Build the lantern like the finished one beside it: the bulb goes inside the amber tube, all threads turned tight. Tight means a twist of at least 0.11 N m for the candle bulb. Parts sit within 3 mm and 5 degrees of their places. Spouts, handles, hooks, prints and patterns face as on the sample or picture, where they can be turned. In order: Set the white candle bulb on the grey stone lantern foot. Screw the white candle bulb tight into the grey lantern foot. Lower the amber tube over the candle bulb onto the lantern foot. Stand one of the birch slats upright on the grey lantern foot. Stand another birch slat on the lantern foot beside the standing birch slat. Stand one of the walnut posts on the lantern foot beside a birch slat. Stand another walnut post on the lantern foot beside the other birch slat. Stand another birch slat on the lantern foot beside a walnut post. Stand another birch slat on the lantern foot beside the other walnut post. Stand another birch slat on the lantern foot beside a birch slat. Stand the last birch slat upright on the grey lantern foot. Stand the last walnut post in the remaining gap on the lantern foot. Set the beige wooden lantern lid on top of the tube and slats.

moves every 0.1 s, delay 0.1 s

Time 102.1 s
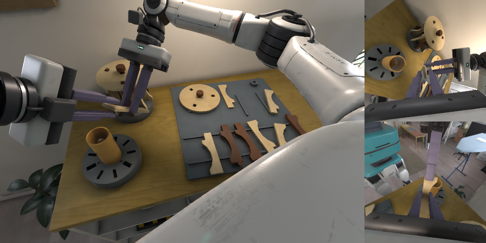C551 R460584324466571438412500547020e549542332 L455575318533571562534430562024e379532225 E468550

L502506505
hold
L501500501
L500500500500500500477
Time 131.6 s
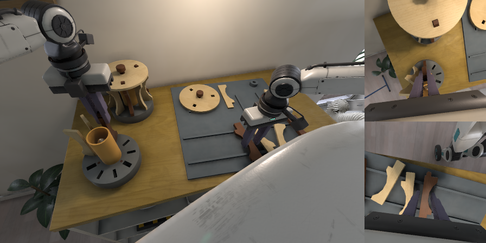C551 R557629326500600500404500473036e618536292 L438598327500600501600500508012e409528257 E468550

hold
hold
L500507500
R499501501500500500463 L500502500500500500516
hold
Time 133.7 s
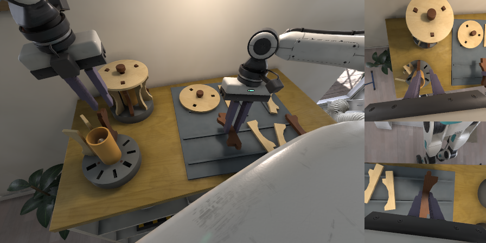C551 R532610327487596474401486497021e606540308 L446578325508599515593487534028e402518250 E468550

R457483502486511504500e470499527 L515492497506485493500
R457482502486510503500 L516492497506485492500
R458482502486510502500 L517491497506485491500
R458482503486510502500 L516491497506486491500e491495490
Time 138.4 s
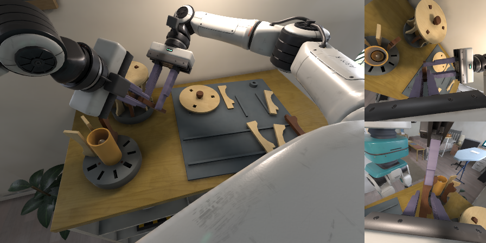C551 R474587331461558428412499547037e557544331 L471578327526582551539443572012e395521245 E468550

R503497504
R507495508501500500500 L500499500
R516497510504498500500 L497496498499499500500
R525502508507497501500 L492492495497497499500
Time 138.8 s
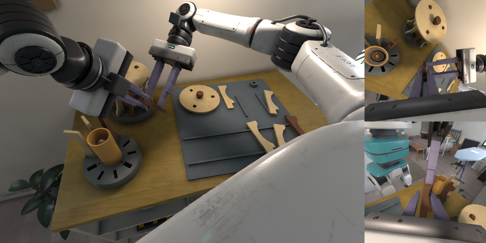C551 R478585334462560429411498546037e559543331 L471578327526582551538443573012e395521245 E468550

R534510505511495501500 L484486491494493498500
R541517502514493501500e538495492 L476479487492490498500
R545521500516492501500e541494490 L471474483490488497500
R548522499517491500500e543495486 L468471481488486497500
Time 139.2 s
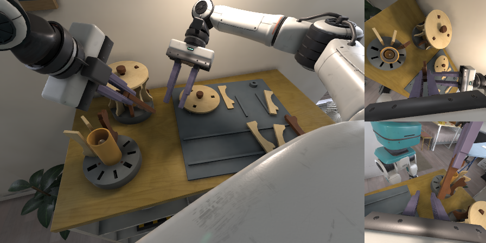C551 R495592335467572439407488536037e574541328 L461569322523587544525451583012e392516240 E468550

R549522499516491499500e540497484 L466470480488485498500
R550522500516490499500e538497482 L466471480488485498500
R550523501516490499500e538496479 L466476480488485498500
R549522501515490498500 L466482480489485499500
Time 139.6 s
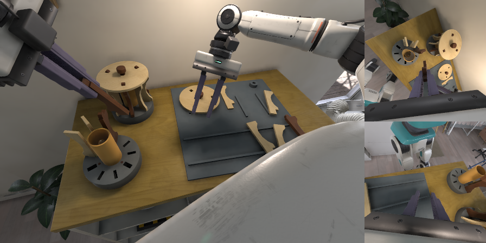C551 R517602335476586456403482518037e593540319 L446557313517593532503467594012e389509233 E468550

R548521500515489497500 L466489481489484500500e496489487
R549521500515488497500 L466497481489484501500e496491489
R549521501515488496500 L467507482490484501500e495497490
R549521501514489496500 L470515483490484501500
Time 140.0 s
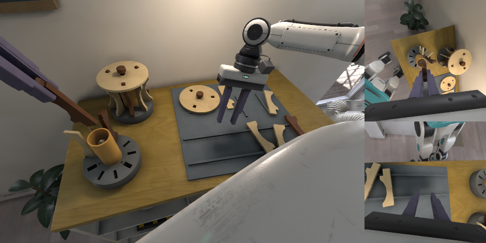C551 R539612335486596474401485497037e607539307 L431555304510597520480482596012e387507227 E468550

R549521501514489495500 L476524486490484502500
R549520501514488495500 L484531491490483503500
R544518501512489495500 L493535496491484503500
R537515500510491495500 L499537499492485503500
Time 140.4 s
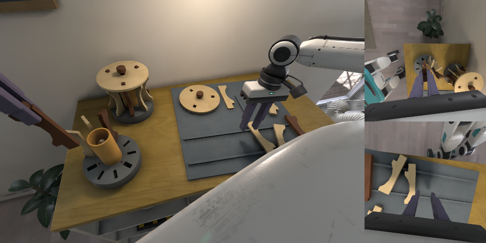C551 R560620335496600493403494477037e618537293 L423568300504600507456495590012e386510229 E468550

R526510500507494496500 L503538502494488503500e506508515
R515506500504497498500 L505537503496491502500e506508514
R507503500 L506533503498495501500
L505529503499498500500
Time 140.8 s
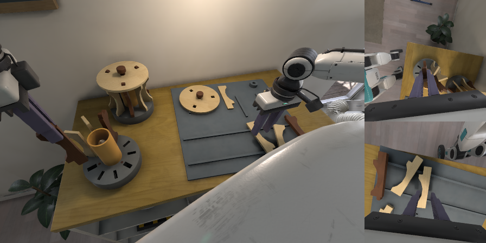C551 R568624335500600500404500471037e621535287 L425584301500600500444500583012e389515235 E468550

R500499501500500499500 L503520503
L502511502
L501505500
hold
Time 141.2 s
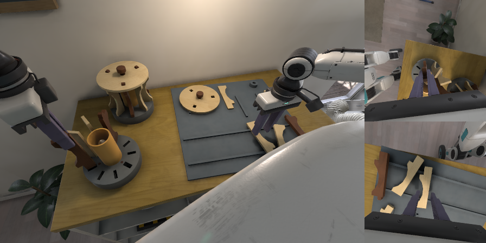C551 R568624336501600500404500471037e621535287 L426590302500600500444500583012e389518237 E468550

hold
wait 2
R499501500 L499500500
R499503500 L499502500
R500504500 L499506500
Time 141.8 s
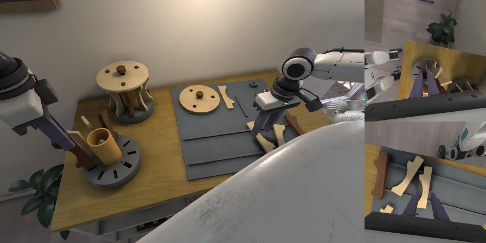C551 R567624336501600500404500471037e620535287 L426591301500600500444500583012e388518236 E468550

R500504500500500501500 L500508500
R500505499 L500509500
R500506499 L500510500
R500507500 L500511500
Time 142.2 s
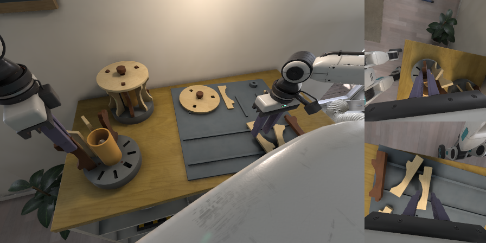C551 R567626335500600500404500471037e620535288 L426594302500600500444500583012e388520237 E468550

R500508500 L500513500
R500507500 L500514500
R500506501 L500514500
R500505501 L500514500e500503501
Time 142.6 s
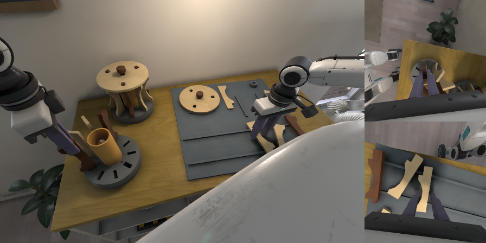C551 R567630335500600500404500471037e620535289 L426598302500600500444500583012e388522237 E468550

R499504501 L500514500
L500510500
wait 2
R500500500
hold
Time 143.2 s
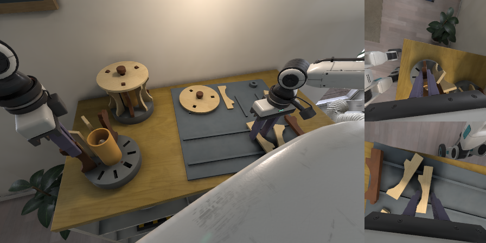C551 R567631336500600500404500471037e619536289 L426599302500600500444500583012e388521238 E468550

L500506500
R499500501500500500463 L500502500500500500516
L500501500
hold
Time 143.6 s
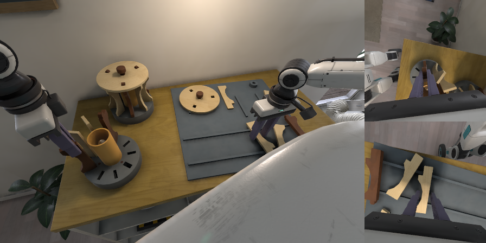C551 R567631335500600500404500471037e620536289 L426599301500600500443500583012e388521237 E468550

hold
hold
hold
L500499500
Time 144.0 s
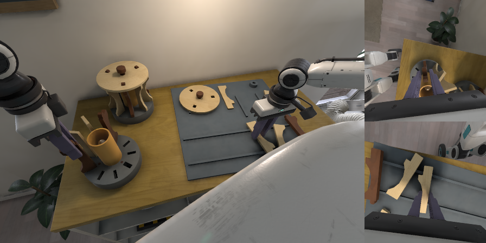C551 R567630335500600500404500471020e620535289 L426599301500600500444500583028e388521237 E468550

R500495500 L500494500
R500488500500499500500 L500487500
R496480499500498500500 L500476500500499499500
R489476497501497502500 L501469501499498498500
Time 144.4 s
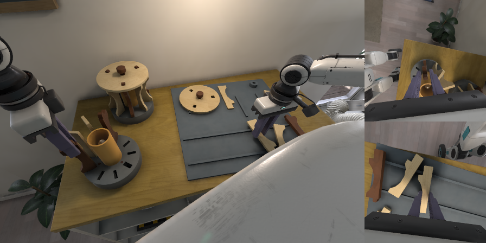C551 R567625335500600500405500470020e620535288 L426593301501600500443500582028e388519236 E468550

R478478494501494504500 L504471502499497496500
R468482492501490505500 L508478503498495493500e503492500
R457483490502487507500 L510486506497491490500
R451482489503486508500 L513492507495489488500
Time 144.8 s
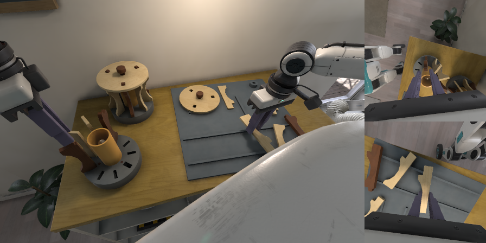C551 R553616332492600502410493457020e620535289 L429583303511599498437509577028e389516237 E468550

R449481488503485508500 L514494507494489486500
R449481487504485509500 L515494508494489485500
R449481488505485509500 L514494508494489486500
R449481488505485508500 L514494507493489486500
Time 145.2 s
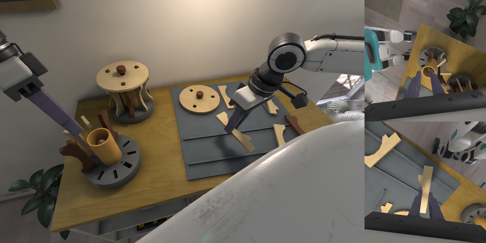C551 R530608327479598505424487437020e615537297 L435580306533594492429530563028e391521240 E468550

R449481487505485508500 L515494507492489486500
R449481488506486508500 L514493508492490487500
R450480488506486508500 L514493508491490487500
R450480487506486508500 L514493508491490487500
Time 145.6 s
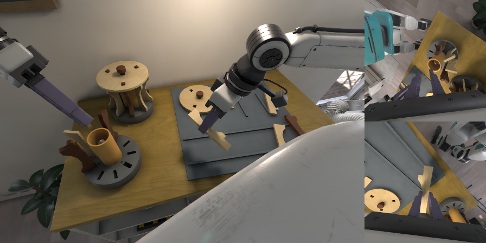C551 R508599321467594508441486420020e605539309 L442577310553584487428552546028e393526244 E468550

R449481487507486508500 L513493508490490487500
R449481488508486508500e468493526 L514492508489491487500
R449480488509486508500e465489525 L514492508489492487500
R451480488509487508500e463493521 L512493507490493488500
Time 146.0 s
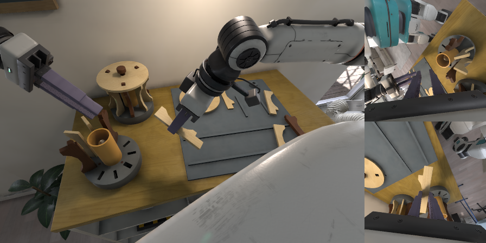C551 R485591316454588510462491408020e590537321 L448574313571569483436572526028e398532250 E468550

R455482489508489507500 L510494506491494490500
R461484491507490506500 L508494505493495492500
R473489493505493505500 L505497502496497496500
R484493496503496503500 L502499501498499498500
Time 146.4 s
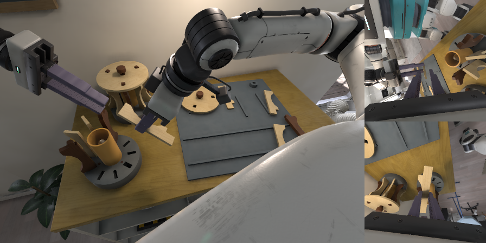C551 R469584311445583512476498403020e576536327 L451571315579558482444581513028e402535252 E468550

R493497498
L500500500
R500500500
hold
hold
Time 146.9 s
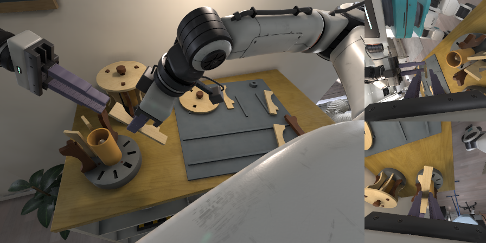C551 R466583311444582512477499403020e574536328 L451571315580557482444582513028e402535253 E468550

L502502499
L505504499
L508507498e497499497
L512509496e494501496
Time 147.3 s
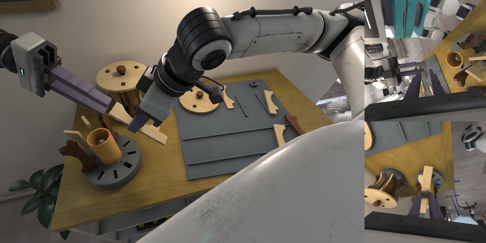C551 R466583311444582512477499403020e574536328 L454573315580557481444582513028e401536252 E468550

L514510496
L514510497
L510508498e499510499
L506505498e499510500
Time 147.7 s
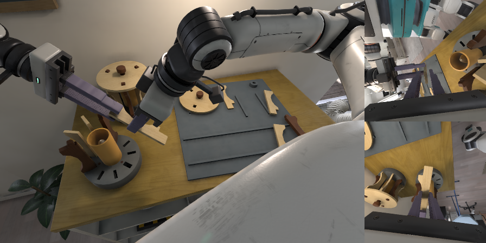C551 R466583311444582512477499403020e574536328 L459577313580557481444582513028e400539251 E468550

hold
hold
hold
L500500500500500500472
hold
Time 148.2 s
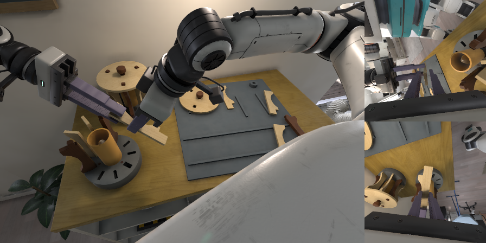C551 R467583311444582512477499403020e574536328 L460578313580557481444582513028e399540251 E468550

hold
hold
hold
hold
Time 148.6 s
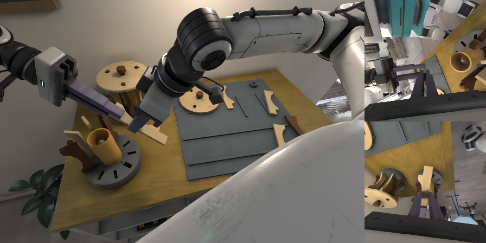C551 R467583311444582512477499403020e574536328 L460578313580557481444582513007e399540251 E468550

R500500500501500500516
hold
hold
hold
R502498500
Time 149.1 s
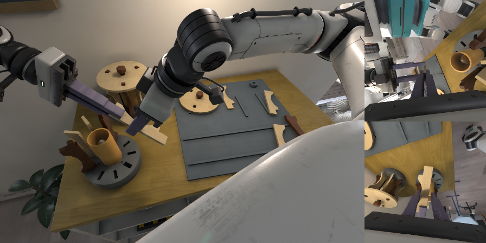C551 R467583311444582513477500403036e574536328 L460578313580557481444582513007e399540251 E468550

R506493499499500500500
R514490500498502500500 L500500500501500501500
R523491501497504499500 L499500501502501503500
R531495503494507497500 L498500503503502506500
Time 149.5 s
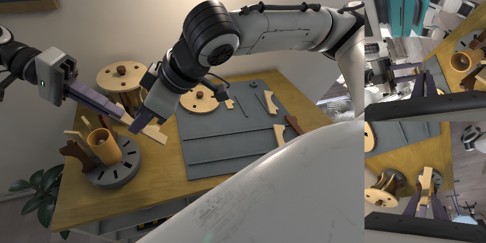C551 R471580311445582512475498403036e581534326 L460578313579559482443581514007e399539251 E468550

R539501507492511496500 L497502504505503509500
R544504509491514495500 L495503505507503512500
R547506509490515495500 L494502506509504515500
R548506509490516494500 L494502506509506516500
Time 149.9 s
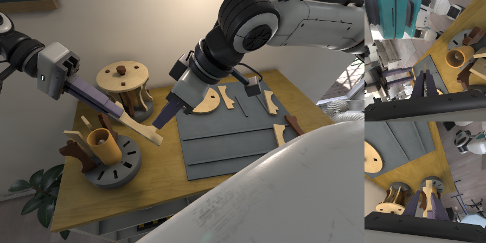C551 R489580314452587511458488410036e597535316 L458579315568571484432570523007e401533252 E468550

R548506509490516494500 L494502506508506516500
R548506510491516494500 L493502507508506516500
R549506510492516494500 L492501507508506517500e509479503
R548506509492516494500 L492501507507506517500e511479503
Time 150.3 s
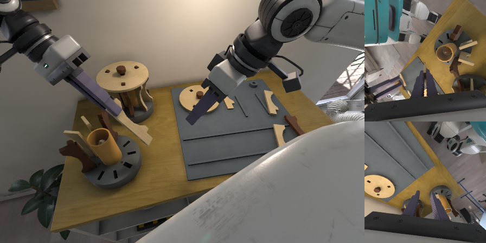C551 R510583318461592509436480425036e611536302 L455579318547588489420547538007e404525253 E468550

R548506509492517494500 L492501507506506517500e512482503
R548506510493517493500 L492501507506507516500e512485504
R548506510494517493500 L492500507506507516500e513485504
R548505509494517493500 L493501506505507516500
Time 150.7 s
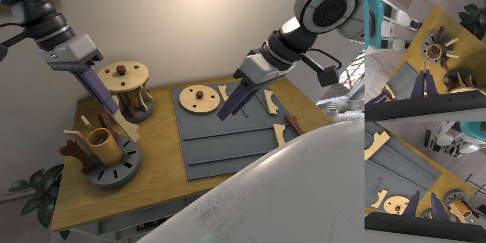C551 R532586322472596507418479447036e620536288 L451580321522597495416522550007e410517255 E468550

R549505509494517493500e512503476 L494502505504506515500
R549505510495517493500e509502479 L495506504503505511500
R548506510495517493500e508501480 L497511503502503507500
R548506509496517493500e506500482 L497511502501501504500
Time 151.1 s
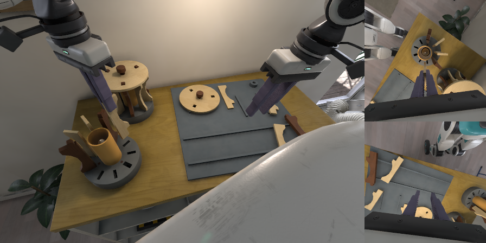C551 R553588326482598504405484472036e624537278 L449582323502600500418502558007e414515256 E468550

R549505509497518493500 L499508501
R548504510497518493500
R546505509497517493500 L501501499
R540506508498514493500
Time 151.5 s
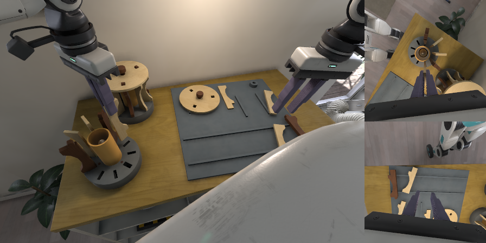C551 R575590330493600502400493499036e626536271 L448584324500600500418500558007e414515257 E468550

R531507506499511494500
R520511504500507496500e501501496
R510519502500504498500e501501496
R504527501e501500497
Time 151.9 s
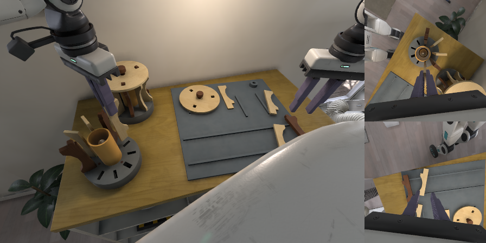C551 R587594332500600501401500514036e626535269 L448584323500600500418500558007e414515257 E468550

R501533500e501501498
R500536500
R499538501
R499536501
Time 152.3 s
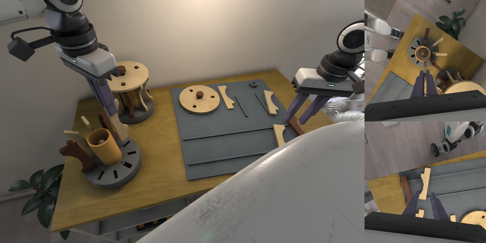C551 R587610333500600500401500515036e626535269 L448585323500600500418500558007e414515257 E468550

R500532500
R500525499
R499516500
R500508500
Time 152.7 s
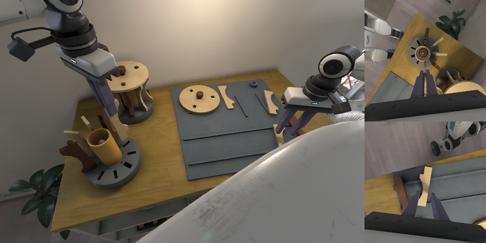C551 R587623333500600500401500515036e626534272 L448585323500600500418500558007e414515257 E468550

R500503500
hold
hold
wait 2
R500501500 L500506500
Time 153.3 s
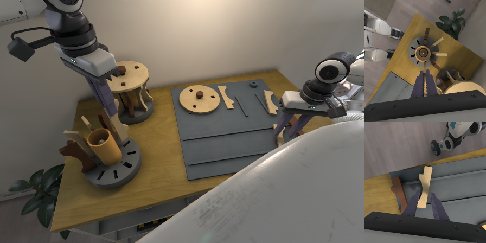C551 R587624333500600500401500515036e626534272 L448585323500600500418500558007e414515257 E468550

R500502500 L499512500
R500503500 L499515500
R500504500 L500515500
R500505500 L500513500
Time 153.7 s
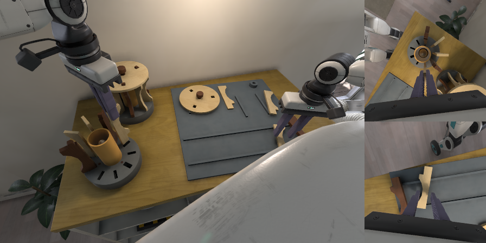C551 R587625333500600500401500515036e626534272 L448591323500600500418500558007e413519257 E468550

R500506500 L500510500
R500507500 L500509500
R500507500e499504503 L499510500
R500507500 L500510500
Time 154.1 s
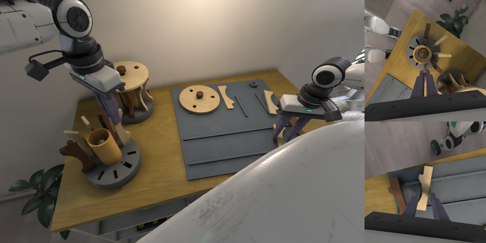C551 R587628333500600500401500515036e625535273 L448595323500600500418500558007e413521258 E468550

R500507500 L500510500
R500505500 L500510500
R500503500 L500510500
R500502500 L500510500e499502499
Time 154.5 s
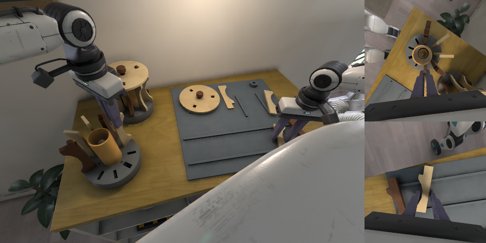C551 R587630333500600500401500515036e625535274 L448599323500600500418500558007e413523258 E468550

L500510500e500501500
L500510500
hold
hold
hold
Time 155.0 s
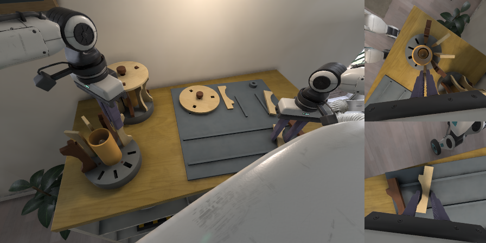C551 R587631333500600501401500515036e625535275 L448599324500600500418500558007e413522258 E468550

hold
hold
hold
R499500502
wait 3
L500506500
R500500501500501500463 L500502500500500500516
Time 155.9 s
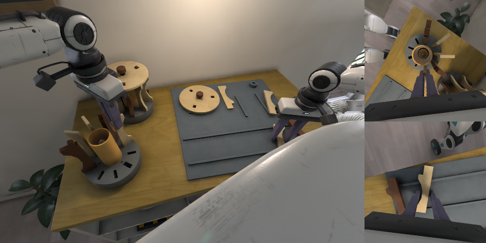C551 R587631333500600501401500515036e625535275 L448599324500600500418500558007e413522258 E468550

L500501500
R500500500
hold
hold
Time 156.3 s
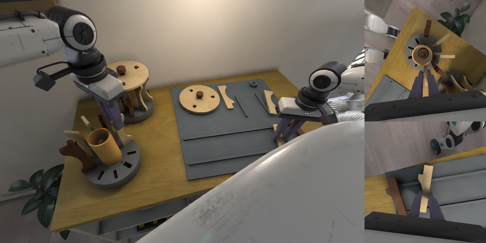C551 R587630333500600501401500516021e625535274 L448599323500600500418500558023e412522258 E468550

hold
R500500500 L500499500
R500495500 L500494500
R500488500 L500488501
R498482499499501500500 L499480500
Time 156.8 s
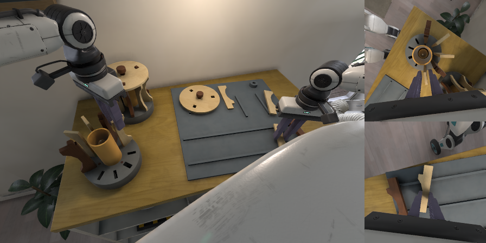C551 R587628333500600501401500516021e625535273 L448597323500600500418500558023e413521257 E468550

R496479499498503500500 L500475500
R492483499498507500500 L501479499501502499500
R487489498497511500500e499504506 L503487498502504499500
R483493498496515500500e497505512 L504493496503506498500
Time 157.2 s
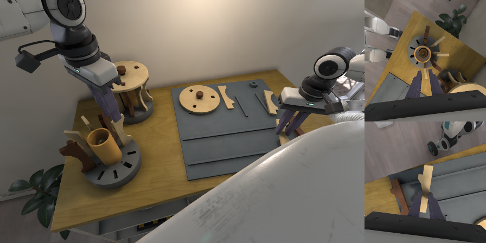C551 R583621332500600498403500526021e625535274 L449588323501600502420499560023e412517256 E468550

R481494497496517500500e495503515 L507495495505509497500
R480494497496518499500e495502515 L509494494508513497500e483493487
R480494496495518499500 L511493492510515497500e481493485
R480493496495518499500 L512493491510515497500e481496485
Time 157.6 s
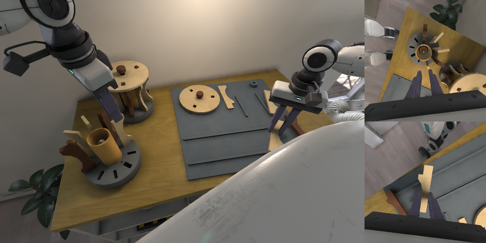C551 R575618331499600491414504551021e623536281 L453585320506599513432495573023e404515251 E468550

R480493497495518499500 L511493491510515497500e482498485
R479493497495518499500 L511493491510515498500
R479494496495518498500 L512492492511515499500
R480494496495518497500 L512492492511515499500
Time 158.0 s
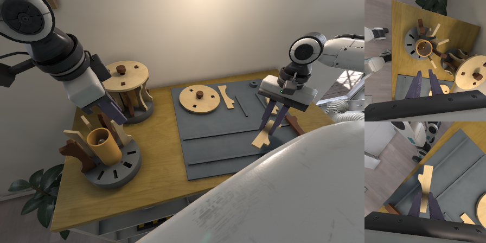C551 R566615329498599484431510572021e620537288 L458582316513595527451483585023e397514244 E468550

R480493497495518497500 L511493491511515499500
R480493497495518497500 L511493491511515500500
R480494497496518497500 L511492491512514501500
R480494496495517497500 L512492491512513501500
